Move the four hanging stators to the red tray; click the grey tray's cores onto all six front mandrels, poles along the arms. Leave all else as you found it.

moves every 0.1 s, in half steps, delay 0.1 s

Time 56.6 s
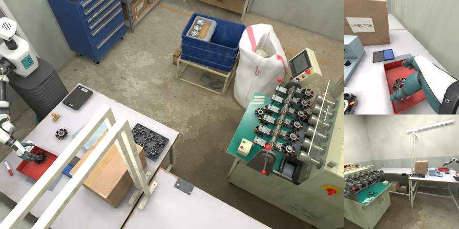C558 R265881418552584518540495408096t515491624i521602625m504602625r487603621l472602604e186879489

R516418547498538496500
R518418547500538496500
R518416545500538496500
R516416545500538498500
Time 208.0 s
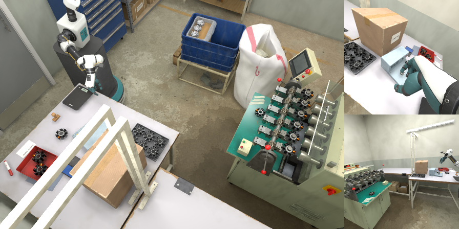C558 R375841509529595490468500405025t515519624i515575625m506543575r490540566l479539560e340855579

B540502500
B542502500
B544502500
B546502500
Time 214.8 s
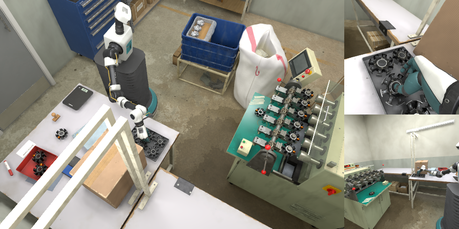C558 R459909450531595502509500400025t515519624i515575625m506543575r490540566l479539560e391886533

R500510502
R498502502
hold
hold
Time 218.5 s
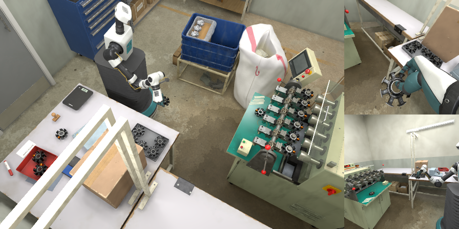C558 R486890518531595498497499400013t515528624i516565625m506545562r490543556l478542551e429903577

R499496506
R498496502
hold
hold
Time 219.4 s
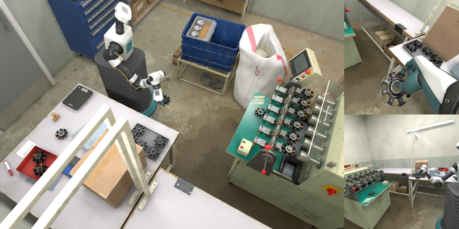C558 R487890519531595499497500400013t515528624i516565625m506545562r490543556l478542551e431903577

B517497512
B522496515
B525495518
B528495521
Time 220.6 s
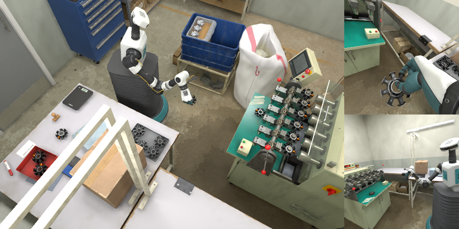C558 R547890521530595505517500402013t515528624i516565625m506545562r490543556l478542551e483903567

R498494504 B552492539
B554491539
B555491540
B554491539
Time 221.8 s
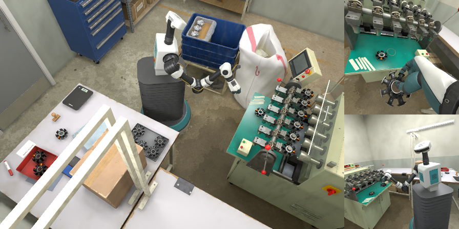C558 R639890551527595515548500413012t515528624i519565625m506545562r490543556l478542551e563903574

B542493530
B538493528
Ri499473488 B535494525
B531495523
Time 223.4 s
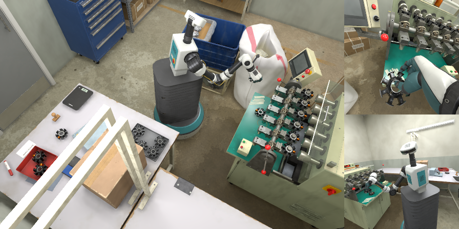C558 R679890577525595519562500422012t519528624i521566625m506545562r490543556l478542551e597903585

hold
R507488489500504500500
R520480478500508502500
R539470461500514502500
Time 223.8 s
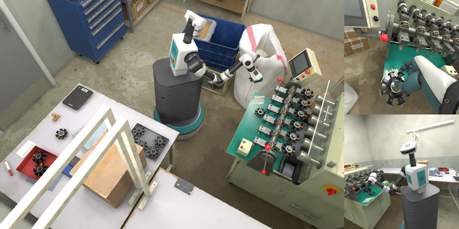C558 R681889575525595518560500420012t519528624i521566625m506545562r490543556l478542551e600902584

R552464447502516502500
R559458439502520502500t506529488
R561456437500522502500
R561456437500522502500
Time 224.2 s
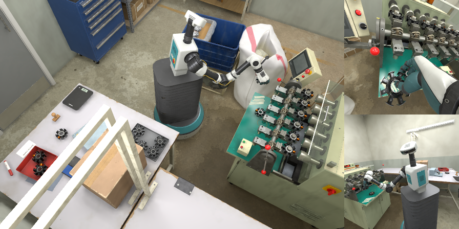C558 R692883563525596516549502413012t520528624i520566625m506545562r490543556l478542551e610892576

R563456435500522502500
R563456435500522502500
R561458437500520502500
R557466443500518502500
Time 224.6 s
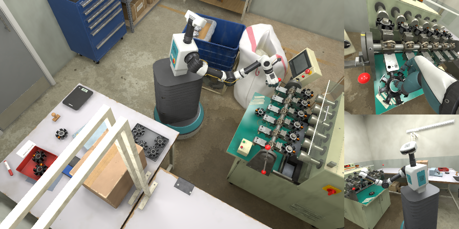C558 R706875550525596513536503407012t521528624i520566625m506545562r490543556l478542551e620876572

R552478451500514500500
R547494464500508500500
R540508473500504498500
R527516484
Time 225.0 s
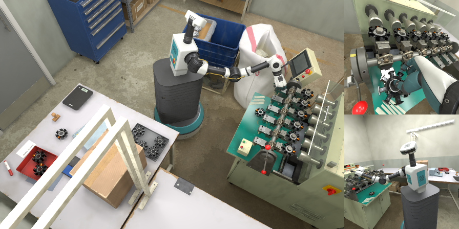C558 R716874541524596511529504404012t522528624i520566625m506545562r490543556l478542551e625863570

R513516493
R502510500
R498508502
R496504502
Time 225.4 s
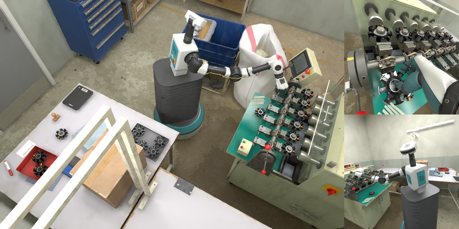C558 R718878540525596511529503404012t522528624i520565625m506545562r490543556l478542551e625863570

Rt502529488
hold
hold
R498502502t501515495i498485495
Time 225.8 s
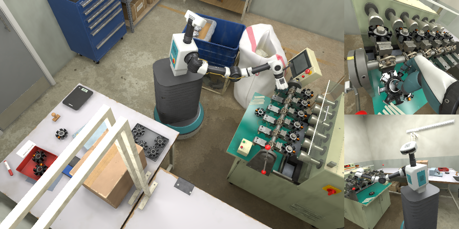C558 R718878540526596511529503404012t522528624i520565625m506545562r490543556l478542551e625863570

Rt501500500i500499500
Rt500498500i501502500
Rt500497500i501505500
Rt498493500i500507500m500499503r500499502l500499501
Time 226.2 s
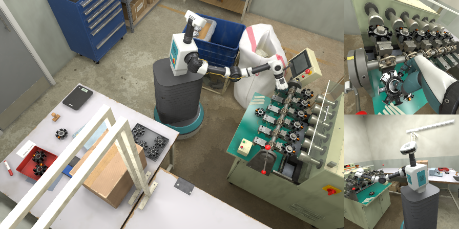C558 R718878540525596511529503404017t522525624i520568625m506545562r490543556l478542551e625863570

Rt495493500i497507500m500499506r501497503l500499503
Rt495496500i496503500r500498506
Rt496500500m500500506r500499504l501499505
Rt497501500i498499500m500500506r500500503
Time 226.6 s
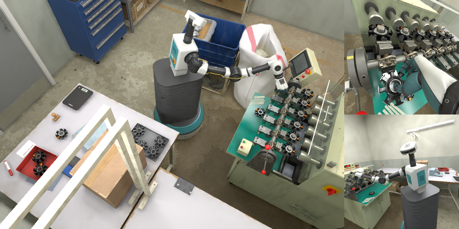C558 R718879540525596511529503404024t517520624i516574625m506544569r490540561l478540555e625863570

Rt497501500m500499505r500500502l500500503
R496488500i499500500r500500502l500500502
R496472500t497500500r500500502
R494460502500500496500m500500501r500500502
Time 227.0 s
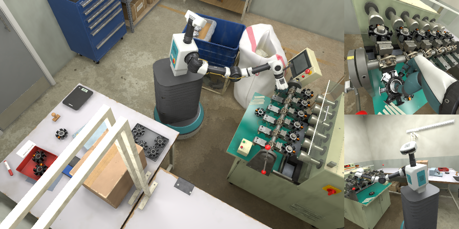C558 R718877540525596511529503404023t515520624i515573625m506543574r490540564l478540558e625862570

R491458509501502488500t500500501r500500502l501500501
R487468515500502478500t501500500r500500502
R484476521499504470500
R482482524499504466500t501500500l500499501
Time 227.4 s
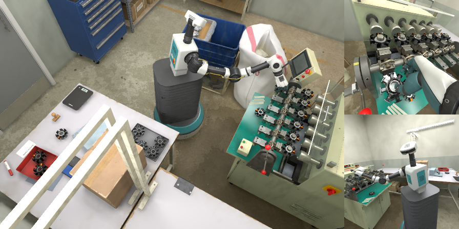C558 R717870543538592511528500404023t514520624i515573625m506543574r490540566l479540559e623869570

R482484524501504464500
R482484522501504466500
R484486519500504472500
R489490513500502482500
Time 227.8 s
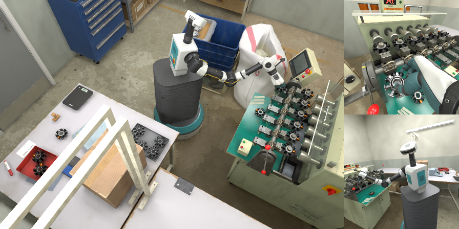C558 R715868547558581509524494403023t515520625i515573625m506543574r490540566l479539560e618881570

R495494508
R498494502500500496500
hold
R496496500500500500500
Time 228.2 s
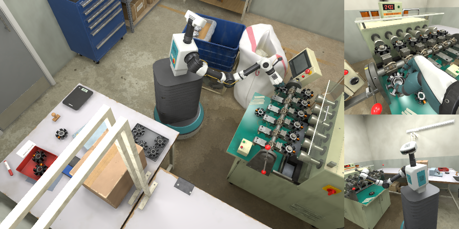C558 R715867547561578509524493403023t515520625i515573625m506543574r490540566l479539560e616883570

R496496502
hold
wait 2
Rt500499500i500502501m500500501
Rt500492501i501510502m499501509r500499505l501500501
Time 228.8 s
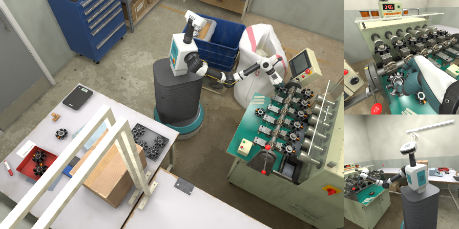C558 R715867547561579510524493403023t515520625i515573625m506543574r490540566l479539560e617882570

Rt500481501i502519501m498514534r499502525l501497513
Rt500473499i503523499m497537546r497527550l499509537
Rt500476497i502522497m498557538r497560549l493541546
Ri504514497m500544517r499559529l491563529
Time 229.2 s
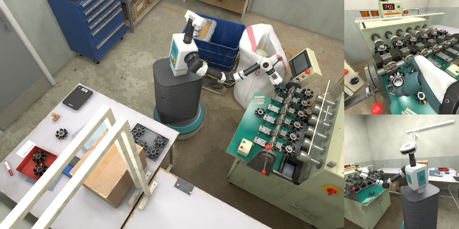C558 R715867547561579510524493403068t515498625i517596626m504566617r488551607l479540587e617882570

Rm501525502r500535507l494552507
Rm500512500r500517498l499527494
Rl501511495
Rr500506498
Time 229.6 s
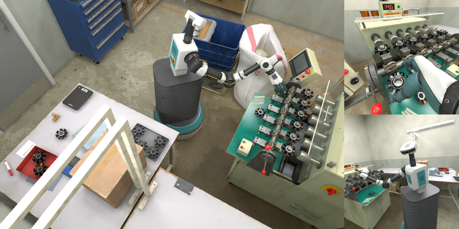C558 R715867547561579510524493403096t515489623i521602625m504604625r487603623l472600605e617882570

Rm500501500
hold
hold
R502502504498510500500
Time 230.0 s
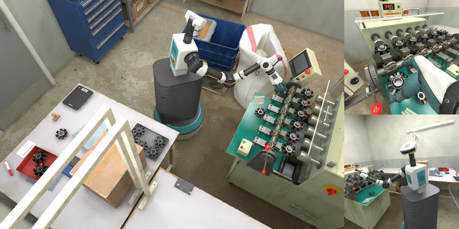C558 R715867547561579510524493403096t515488623i521602625m504606626r487607622l472604602e617882570

R508508505498518500500
R511520509500518500500
R506528505500512498500
R502536502
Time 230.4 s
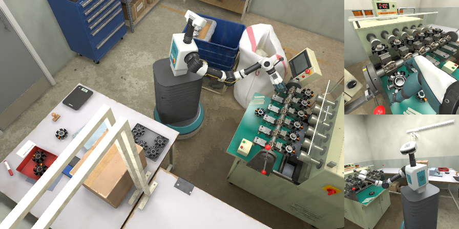C558 R717871548562579503513493401096t515488623i521602625m504606626r487607622l472604602e617882574

R500536500
R500532500
R498530502
R498516502
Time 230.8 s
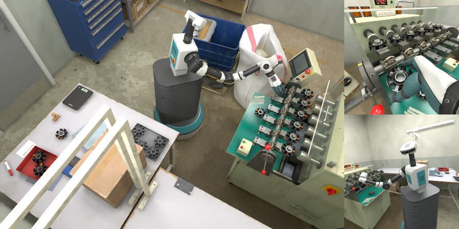C558 R717879548562578502513492401096t515488623i521603625m504606626r487607622l472604602e615885573

hold
Ri499503499
Ri499503499
Ri499503499
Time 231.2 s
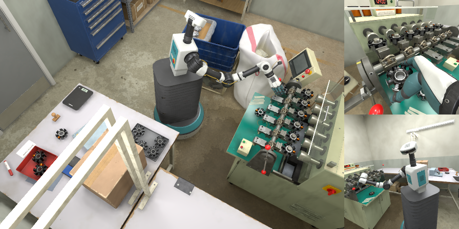C558 R717880548562578502513492401096t515488623i521606624m504606626r487607622l472604602e615886573

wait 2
Ri500499500
hold
Rt500511502i500488502m500488500r500488500l500491505
Ri500483502
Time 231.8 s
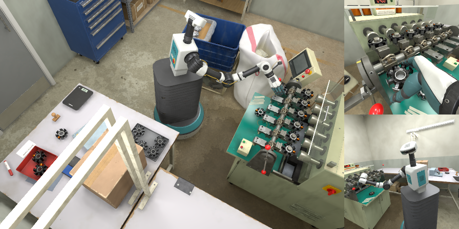C558 R717880548562578502513493401096t515489623i521606624m504606626r488606622l472604602e615886573

Rt500510501m500489500r500489500
R498496502t500501500i500502500l500496502
Rm500495500r500495500l500496502
Rt501524502i500487501r500496500l500496502
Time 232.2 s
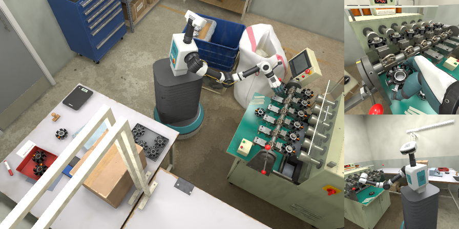C558 R717880548562578502513493401086t515495624i521597625m504594626r488593622l472595607e615886573

Rt503547496i500473500m500489499
Rt505564486i499465497m501482498
Rt504562486i499467498
Rt504560486i499466498m501480498r500499500l500501500
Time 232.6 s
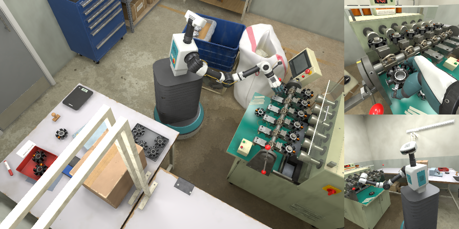C558 R717880548562578502513493401080t515500625i521595625m504595625r488590622l472590609e615886573

R494490501i499465498
R492478503
R472474506500496500500
R441478515500492500500
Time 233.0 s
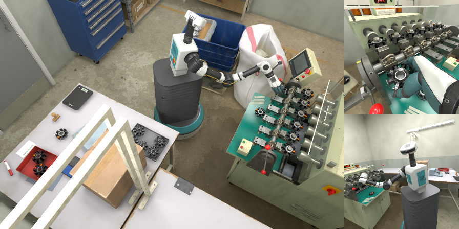C558 R717878548562579502513493401080t515501625i521596625m504596625r488590622l472591609e614886573

R413490519500490500500
R401492520500488500500
R409506520500488500500
R425532516500490500500
